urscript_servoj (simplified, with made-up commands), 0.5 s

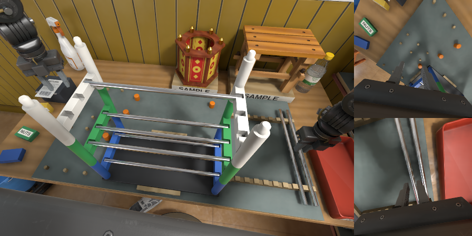R joints 92 53 -122 97 -60 -3 -47, 482 -425 103, 0 -1 -100, 1 -100 1, 20. L joints 122 54 -136 90 -71 18 -29, 512 506 280, 0 0 -100, 49 -87 0, 44. Torso joints 851. Base. Head 9 54. Camera 123 11 716, 57 9 -81, 15 -99 0
right: servoj([1.6027, 0.9174, -2.1248, 1.6926, -1.0506, -0.0452, -0.8244])
right: rq_move(208)
left: servoj([2.1296, 0.9424, -2.3744, 1.5644, -1.2399, 0.3229, -0.5112])
left: rq_move(152)
set_torso([0.851])
set_base([0.000, 0.000, 0.0000])
set_head([0.1499, 0.9500])

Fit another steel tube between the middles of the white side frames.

right: servoj([1.5649, 0.9115, -2.1178, 1.6707, -1.0214, -0.0623, -0.8402])
left: servoj([2.1310, 0.9425, -2.3741, 1.5645, -1.2403, 0.3233, -0.5116])
